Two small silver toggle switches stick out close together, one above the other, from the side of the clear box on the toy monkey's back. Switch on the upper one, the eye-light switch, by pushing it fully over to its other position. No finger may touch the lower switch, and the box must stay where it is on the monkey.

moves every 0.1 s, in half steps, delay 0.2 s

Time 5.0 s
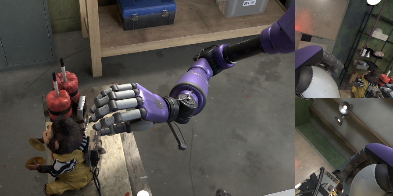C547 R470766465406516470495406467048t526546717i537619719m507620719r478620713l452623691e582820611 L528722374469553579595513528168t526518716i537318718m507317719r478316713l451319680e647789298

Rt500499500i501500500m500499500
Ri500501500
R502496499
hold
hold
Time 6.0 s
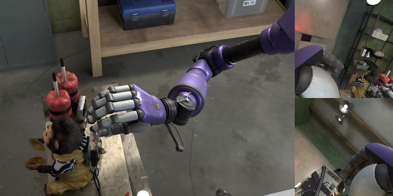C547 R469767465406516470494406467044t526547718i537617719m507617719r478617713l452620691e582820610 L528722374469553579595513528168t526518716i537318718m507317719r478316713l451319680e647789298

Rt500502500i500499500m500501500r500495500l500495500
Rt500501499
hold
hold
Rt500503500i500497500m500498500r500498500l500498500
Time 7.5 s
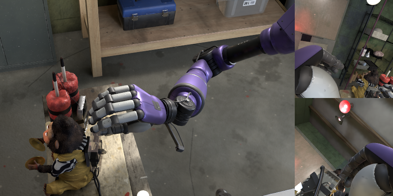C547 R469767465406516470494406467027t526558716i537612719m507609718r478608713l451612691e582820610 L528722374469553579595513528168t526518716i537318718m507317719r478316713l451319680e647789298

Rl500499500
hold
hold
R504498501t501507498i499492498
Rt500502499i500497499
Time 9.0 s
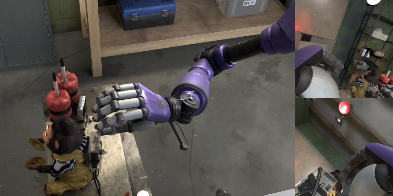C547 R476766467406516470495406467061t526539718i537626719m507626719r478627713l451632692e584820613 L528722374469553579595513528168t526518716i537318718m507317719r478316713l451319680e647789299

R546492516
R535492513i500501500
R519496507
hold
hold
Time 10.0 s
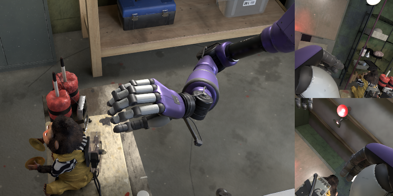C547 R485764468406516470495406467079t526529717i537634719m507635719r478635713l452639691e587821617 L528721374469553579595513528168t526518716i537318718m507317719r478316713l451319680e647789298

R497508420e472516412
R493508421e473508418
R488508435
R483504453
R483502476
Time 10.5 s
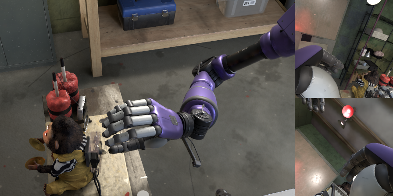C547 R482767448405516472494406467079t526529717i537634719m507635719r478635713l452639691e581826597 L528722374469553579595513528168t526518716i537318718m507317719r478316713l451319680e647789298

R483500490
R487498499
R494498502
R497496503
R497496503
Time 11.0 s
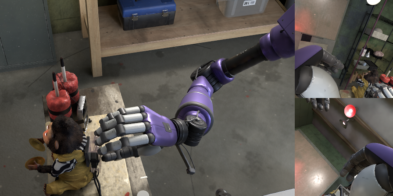C547 R477768443406516471494406467079t526529717i537634719m507635719r478635713l452639691e579826589 L528722374469553579595513528168t526518716i537318718m507317719r478316713l451319680e647789298

R496496501t500500501
hold
hold
R499498502
hold
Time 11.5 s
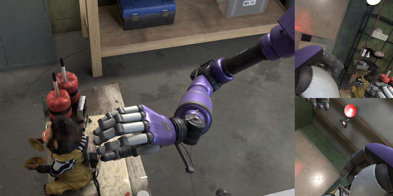C547 R477768443406517471494406466079t527529718i537634719m507635719r478635713l452639691e579825590 L528722374469553579595513528168t526518716i537318718m507317719r478316713l451319680e647789298

hold
R498498501
hold
R501498502
R507498504
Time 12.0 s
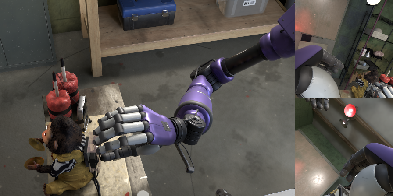C547 R477768443406517471494406467079t527529718i537634719m507635719r478635713l452639691e578825590 L528722374469553579595513528168t526518716i537318718m507317719r478316713l451319680e647789298

R519498507501498502500t499500499e500498506
R530494517e503498520
R538492531e510500528
R540490547e514498542
R537488560e515494554
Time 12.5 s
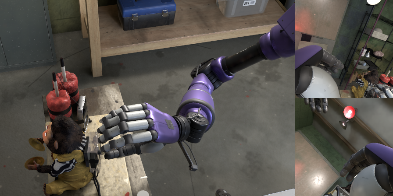C547 R482767447406516470495406466079t526529717i537634719m507635719r478635713l452639691e580825595 L528722373469553579595513528168t526518716i537318718m507317719r478316713l451319680e647789298

R531486568e517490562
R530486571e519488561
R530486571e519486561
R529486567e520486559
R524488556e516488543
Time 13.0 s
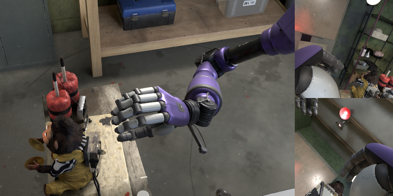C547 R491764465406516469495406466079t526529717i537634719m507635719r478635713l452639691e586822614 L528722374469553579595513528168t526518716i537318718m507317719r478316713l451319680e647789299

R519492538e512492528
R512496520e504498507
Re498504492
hold
hold
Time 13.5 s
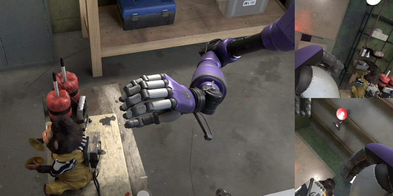C547 R495762473406516469495406466079t526529717i537634719m507635719r478635713l452639691e590819623 L528722374469553579595513528168t526518716i537318718m507317719r478316713l451319680e647789299

hold
hold
hold
hold
hold
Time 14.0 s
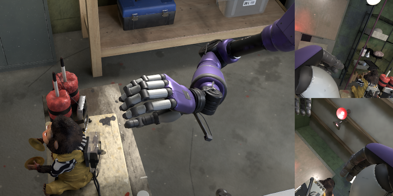C547 R495762473406516470495406466079t526529717i537634719m507635719r478635713l452639691e590820622 L528722374469553579595513528168t526518716i537318718m507317719r478316713l451319680e647789298

hold
hold
hold
hold
hold
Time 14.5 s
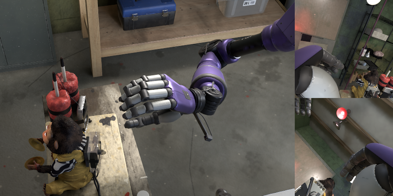C547 R495762473406516470495406466079t526529717i537634719m507635719r478635713l452639691e590820622 L528722374469553579595513528168t526518716i537318718m507317719r478316713l451319680e647789298

hold
hold
hold
hold
hold
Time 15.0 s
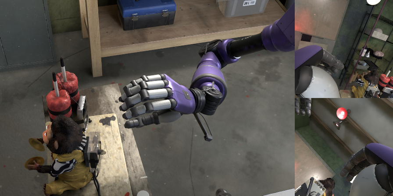C547 R495762473406516470495406466079t526529717i537634719m507635719r478635713l452639691e590820622 L528722374469553579595513528168t526518716i537318718m507317719r478316713l451319680e647789298

done
